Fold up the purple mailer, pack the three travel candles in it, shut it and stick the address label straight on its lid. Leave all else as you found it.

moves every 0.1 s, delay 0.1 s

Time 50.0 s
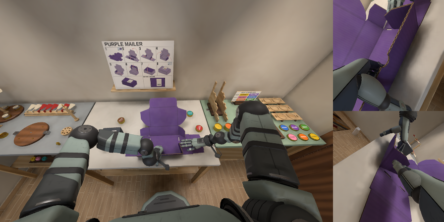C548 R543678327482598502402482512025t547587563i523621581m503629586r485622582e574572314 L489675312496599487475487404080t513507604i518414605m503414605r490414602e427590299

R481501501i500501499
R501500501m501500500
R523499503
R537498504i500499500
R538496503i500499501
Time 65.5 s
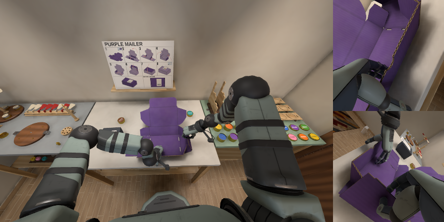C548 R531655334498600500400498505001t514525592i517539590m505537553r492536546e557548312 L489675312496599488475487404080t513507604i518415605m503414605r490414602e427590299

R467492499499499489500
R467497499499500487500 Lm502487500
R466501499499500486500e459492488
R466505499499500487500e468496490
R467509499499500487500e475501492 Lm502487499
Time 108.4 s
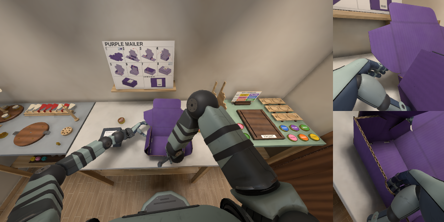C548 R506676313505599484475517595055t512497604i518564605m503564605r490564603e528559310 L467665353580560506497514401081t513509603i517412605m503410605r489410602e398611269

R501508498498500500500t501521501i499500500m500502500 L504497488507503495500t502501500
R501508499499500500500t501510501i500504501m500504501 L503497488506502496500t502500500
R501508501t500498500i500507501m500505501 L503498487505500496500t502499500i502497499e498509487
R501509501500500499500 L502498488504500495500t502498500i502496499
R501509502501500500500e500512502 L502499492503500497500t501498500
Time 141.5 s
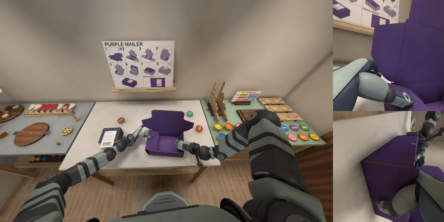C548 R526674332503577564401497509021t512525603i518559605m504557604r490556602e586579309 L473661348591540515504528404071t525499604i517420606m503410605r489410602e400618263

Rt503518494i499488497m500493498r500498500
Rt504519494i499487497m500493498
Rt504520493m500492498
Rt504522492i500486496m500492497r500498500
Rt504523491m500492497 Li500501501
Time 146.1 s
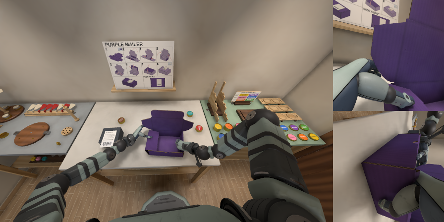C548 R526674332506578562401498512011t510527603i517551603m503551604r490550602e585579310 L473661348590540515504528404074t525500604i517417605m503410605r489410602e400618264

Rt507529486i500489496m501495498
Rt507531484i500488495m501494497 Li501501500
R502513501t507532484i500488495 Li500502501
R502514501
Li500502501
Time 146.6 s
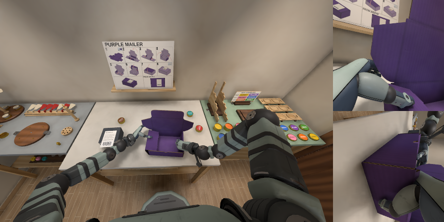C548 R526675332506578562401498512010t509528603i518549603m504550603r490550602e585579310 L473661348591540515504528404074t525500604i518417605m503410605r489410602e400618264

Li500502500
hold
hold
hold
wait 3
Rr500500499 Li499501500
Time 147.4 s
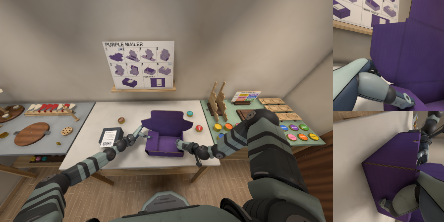C548 R526675333507578562401499512008t509528602i518548603m504549603r490550601e585579310 L473661348591540515504528404074t525502604i517420606m503410605r489410602e400618264

hold
Rr500499499
Rr500497499
hold
Rt507528486i499491496m500496498 Li501501501
R502515501t507524490i499494497m499498499
Rt506520492i500496498m499499499r500499500
R502516502t506518493i500498499 Li500501500
R503517502t506517494i500499499m501500500r501500500 Li500500499
Rt506516495i500499500m500501501r500501500 Li500499499
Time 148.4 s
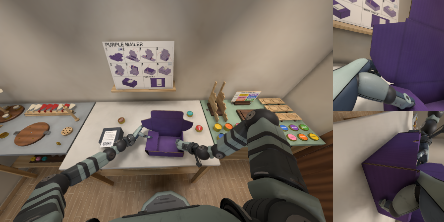C548 R526675333506579562401498512009t509528603i517548603m503549603r489549601e584579311 L473661348590540515504528404073t525502604i517421607m503410605r489410602e400618264

R503517502t505515495i500500501 Li500499500
Rt505514496 Li500498500
hold
Ri500500499 Li500501500
Rt506514496 Li500501500
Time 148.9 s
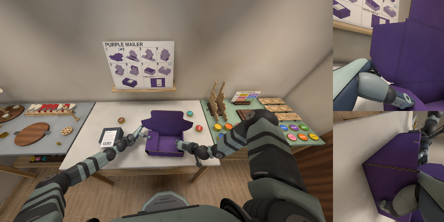C548 R526675333506579561401498512011t508526603i517549604m503550604r489550601e584579311 L473661348591540515504528404075t525502604i517420606m503410605r489410602e400618264

Lt485504499
Li500499500
hold
R504515501504498500500
Li500501500
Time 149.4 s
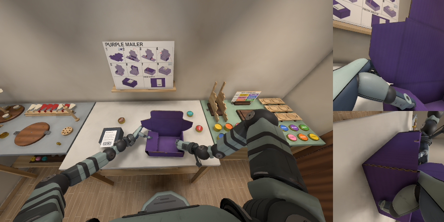C548 R526675333505579561401498511011t508526603i517550603m503551604r489551601e584579311 L473661348591540515503528404076t525503604i517420606m503410605r489410602e400618264

Li500501500
Lt485502499
Rt505512497i500501500m500501500 Li500499500
R504516501t505510498i500502501
R504517501t505508498m500501500
R504518501t505507499i500502501 Li500501500
R505519501t505507499m500501501 Li500501500
Rt505506499i500501500
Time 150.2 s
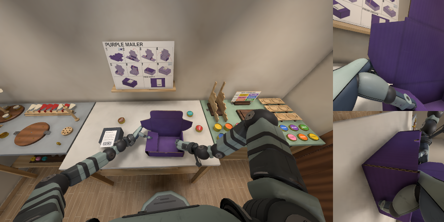C548 R526676333505579561401498512014t508526603i517552604m503552604r489551601e584579311 L473661348590540515503528404077t525504604i517420606m503410605r489410602e400618264

Ri500501500m500501500r500501501 Li500499500
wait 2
Rt504506499i500501500r500499500 Li500501500
Rr500499500
hold
Rr500501500
Li500501501
hold
Rr500499500 Li500499500
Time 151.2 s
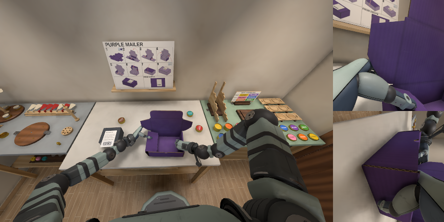C548 R526676333505580560401497511016t509525604i517554604m503553604r489552602e584579311 L473661348591540515503528404077t525505604i517420606m503410605r489410602e400618264

Li500498499
R505517501t504510498i500498500m500499500 Li500497499
R505515501t504514496i500495499m500498500 Li500497499
R505512501t505514495m500498499 Li500496499
R505510501t504512496i500498499 Li500494499
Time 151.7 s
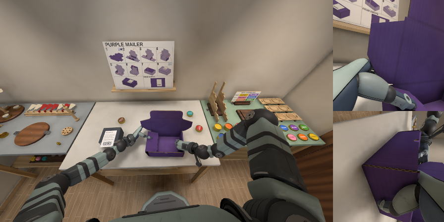C548 R526676333505580560401498511014t510526604i517552604m503552604r489551602e584579311 L473661348591540515503528404078t525505604i517418606m503410605r489410602e400618264

R504508501t504509497i500501500m500501500 Li500494499
R504506501t503507498i500502500r501500500
R504505501i500502501
Rt502508498
Rt502509498i500499500
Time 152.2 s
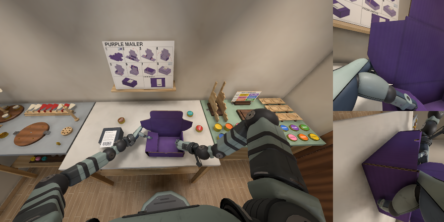C548 R526675332506578562401499511013t512527603i517552604m503552604r490552602e584578310 L473661348591540515503528404081t526506603i517412605m503410605r489410602e400618263

Rt502511497i500497499m500498500r500498499
Rt502510497
Rt501508498i500499500
Rt501506498i500501500m501500500r500499500
Rt501505499i500502501
R504506500t501503499i500503501m500501500
hold
Rt501502500
Rm500500501
Rt501505499
R504509500t501505499
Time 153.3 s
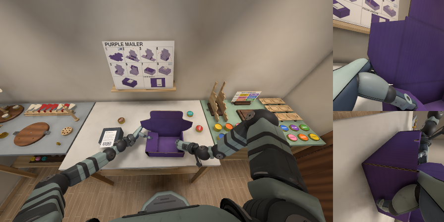C548 R526675332505578563401498511015t512526604i517554605m503553605r490551602e585579310 L473661348591540515503528404081t526506603i517412605m503410605r489410602e400618263

R504512500t501503499
R504513500t501502499i500501500
R505514500t501502500m500501500
Rt501502500
R505514501t501504499i500499500m500500499 Li500498499
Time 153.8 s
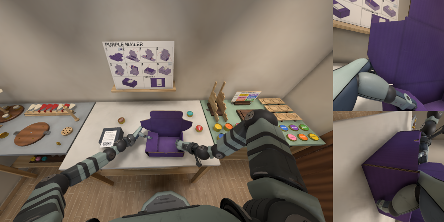C548 R526675333505579562401497511017t511525604i517555605m503553605r490551602e584579311 L473661348591540515503528404081t526505603i517412605m503410605r489410602e400618264

Rt502505499
R505514501
Rt502506499
Ri500499500 Li501496499
hold
Li501495498
Rt502504499i500501500 Li500498499
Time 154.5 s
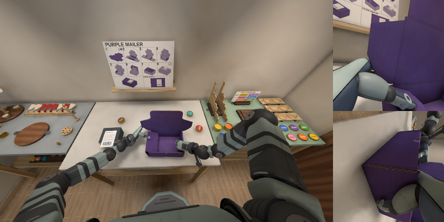C548 R526675333505579561401498511015t511525604i517553605m504552604r490551602e584579311 L473661348591540515503528404081t526505604i518412605m503410605r489410602e400618264

Li500499500
Rt501503499i500502500 Li500499500
hold
Rt502508498i500498499m500499500r500499500
Rt503520493i500491497m500495499r500497499
Rt505532485i499484494m500492497r500495498
Rt506535482i499484494m500492497r500495498
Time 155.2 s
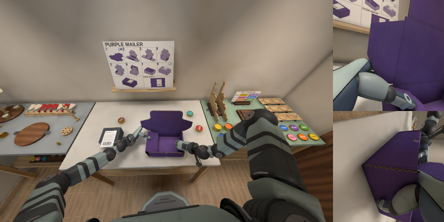C548 R526675333505579561401498511013t511526604i517552604m504551604r490550602e584579311 L473661348591540515503528404081t526505604i518411604m503410605r489410602e400618264

Ri500487495
R504515501t506534482
Rm501493497
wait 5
R504516500t506531484i499490496m500494497
R504517500t505527488i499492497m500495498r500496499
Rt504524490i499494498m500497499r500497499
R505518500t504521491i499496498
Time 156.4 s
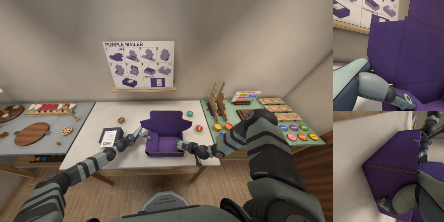C548 R526676333505579561401498511009t511527604i518548603m504550604r489550602e584579311 L473661348590540515503528404081t526505603i518411604m503410605r489410602e400618264

Rt504520493i499496499m500498499
Rt504518493i499497499
R505518501t504518494i500497499
Rt504517494i500498499m500498499
hold
Rt503516494
Rt503515496i500499500m500499500r500498499
Rt503512496i500500501
R505519501t503511497i500501500m499500500
Rt503510497i500501500r501499500
Rt503509498
Rm501500500
Rt503508498i500501500
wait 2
R505517501t501504499r500499500
R505514501t500500501i500499500r500499500
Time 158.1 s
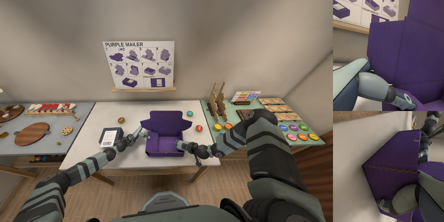C548 R525676333505580560401498511013t510526604i517552604m504551604r490551602e584579311 L473661348591540515503528404081t526505603i518411604m503410605r489410602e400618264

R505512501t500499500r500501500
R505509501t500501500i500498500r500501500
R505507501i500498500r500500499
R505505501r500499500
hold
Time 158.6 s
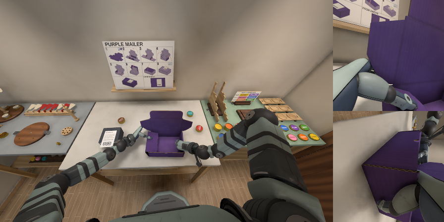C548 R526675332505579561401498510014t510525604i517550604m504551604r490551602e584578310 L473661348591540514503528404081t526506603i518411604m503410605r489410602e400618264

hold
Ri500498499
Rt501502499
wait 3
Ri500498500
R505509500t500502500r500500499
R505512500i500497499
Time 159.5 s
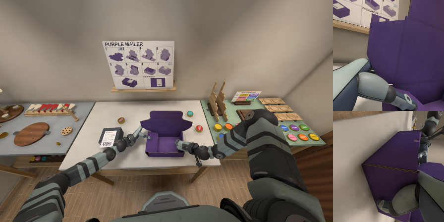C548 R526675332505578562401498510013t511525604i517550604m504551604r490551603e584579310 L473661348591540515503528404081t526506603i518411604m503410605r489410602e400618263

R505514500t500503500
R505515500
Rr500500501
R506516501
hold
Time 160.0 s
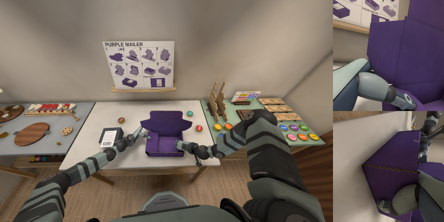C548 R525675333504579561401497511013t510525604i517549603m504551604r490551602e584579311 L473661348590540515503528404081t526506603i518411604m503410605r489410602e400618264

Rt502504499
hold
Ri499498500
Rt502504499
hold
Rt502505499
hold
Rt503505499
Ri501499499
Rt504502500i501503501m499500501r500497500
Rt503500500i501504501m499497501r500494500
Ri500504502r500494499 Li499499500
Rt501500500m500495500r500499499
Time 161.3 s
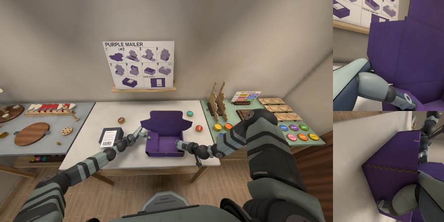C548 R525676333504579561401497511014t511524604i517551605m503550605r490549603e584579311 L473661348591540515503528404081t526505603i518411604m503410605r489410602e400618264

Rt502509498i500497499m501498499r500497498
Rt503523493i500488496m501495497r500495498
Rt505535484i499481492m501491495r501494498 Li501500500
Rt506536481i499484492m500490494
R505515501r501493497
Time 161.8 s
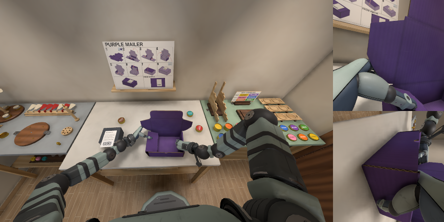C548 R526676333505579561401498511009t511526604i515547604m504548605r489549603e584579311 L473661348591540515503528404081t526505604i517411604m503410605r489410602e400618264

hold
hold
hold
Ri503487494
hold
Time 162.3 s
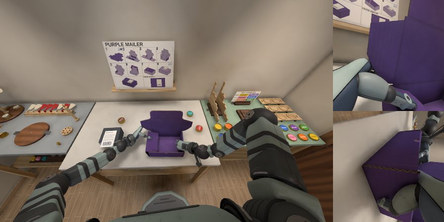C548 R526676333506580560401499511007t511527604i514546603m502547604r489548602e584578311 L473661348591540515503528404081t526505603i518411604m503410605r489410602e400618264

hold
hold
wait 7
R504516500
R504517500t504529486i497491496m501494497r501495498
R504518500t504525489i497494497m501495498r501496498
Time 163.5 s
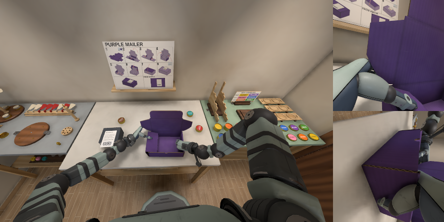C548 R526676333506579561401498512006t512528604i520545603m502547604r489548602e584578311 L473661348591540515503528404081t526506603i518411604m503410605r489410602e400618264

Rt504522491i498495498m501496498
Rt503520492i500496498r500497499
R505518501t503519493m501496498
Rt503518494i500497499m501497499
Rt503517494
hold
Rt503516494i500498499
Rt503516495
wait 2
Rt503516495
hold
Rm500498499
Rt503515495
hold
R505519501t502512496i500499500
Rt502511497i500501500m500499499r500498499
Rt502510497
R505520501t502509498
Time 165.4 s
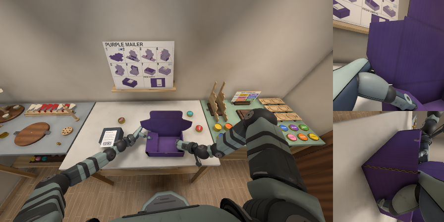C548 R525676333505580560401498511009t511526604i517547603m504548604r489548602e584579311 L473661348590540515503528404081t526506603i518411604m503410605r489410602e400618264

Ri500501501
Rt502508498
hold
hold
hold
Rm499500500
hold
hold
Rt502508498i500501500
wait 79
R508519501506498495500r501499500
R509518501506498491500t502504499i500503500m500503500r500502500
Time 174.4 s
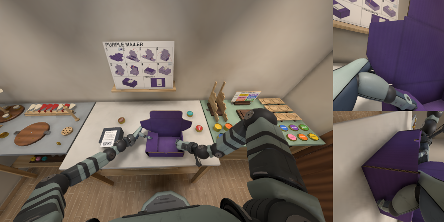C548 R525676333505580560401498511011t511526604i517549604m503548604r489548602e584579311 L473661348590540515503528404081t525506603i518411604m503410605r489410602e400618264

R510517502506498489500t502497500i500508501m500508501r500507500
R510516502506498489500t501491501i500511501m500510501r500511500
R511516502506499488500t501490501m501510501
R511516502506498488500t500492500r500507500
R510515502506498487500t501495500m500503500
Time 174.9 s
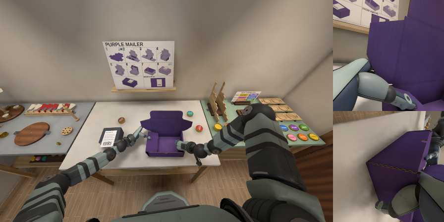C548 R528676333517578560402514510027t512519604i517559605m503559605r489559603e580574313 L474661348591540515503528404081t526506603i518411604m503410605r489410602e400618264

R511515502506498487500i501501500
R510515502505499491500
Rt500502500i502501501m500499500r500499500
Rt500509499i502497500m500498499r500495500
Rt501516498i501494500m500496499
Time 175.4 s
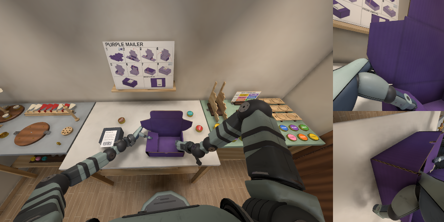C548 R529676333525575562404526509035t513514604i516562605m503561605r489562602e576571314 L474661348591540515503528404081t525505603i518411604m503410605r489410602e400618264

Rt501518496i501491499m500495499
Rt501512497i501493499m500496499
Rt500502500i501496500m500498500
Rt500495502i501498500m501500500
Rt500493502i502500500
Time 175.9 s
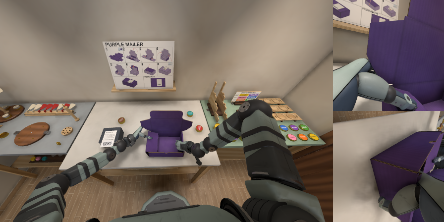C548 R529676333525575561404525509019t513528602i516560605m503559605r489557603e576571314 L474661348591540515503528404081t526505603i518411604m503410605r489410602e400618264

Rt500494501
Rt500496501i502501500m500501500
Rt500497501
Ri501501501
Rt500499500i501501501
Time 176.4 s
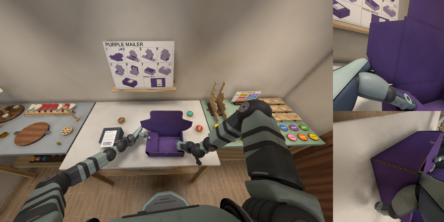C548 R529676333526574562404526509031t512518604i516560605m504561605r489558603e576571314 L473661348591540515503528404081t525505603i518411604m503410605r489410602e400618264

R508516501
R508517501t501499500
R508518501t501500500
R509519501t501502500r500499499
Rt500504500i502501501m500499500
hold
Ri502501500
Rt501501500 Li499500500
Rt501500500i502502500
Rt500499500i502502501r501500500
